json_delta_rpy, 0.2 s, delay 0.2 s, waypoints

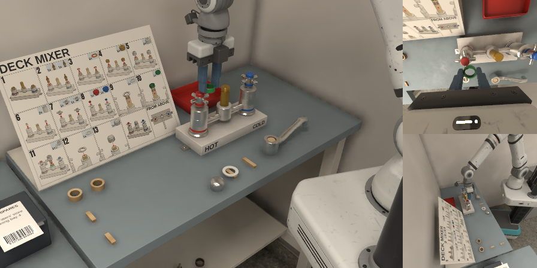R 501 272 181, -1 0 -100, 39 -92 -1, 30. Camera -453 610 725, 78 -27 -57, -29 -95 4

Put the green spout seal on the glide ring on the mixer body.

{"arm": {"position": {"x": 47.9, "y": -63.4, "z": -10.6}, "rotation": {"roll": -0.4, "pitch": -0.2, "yaw": -0.1}, "grip": 0.23}}
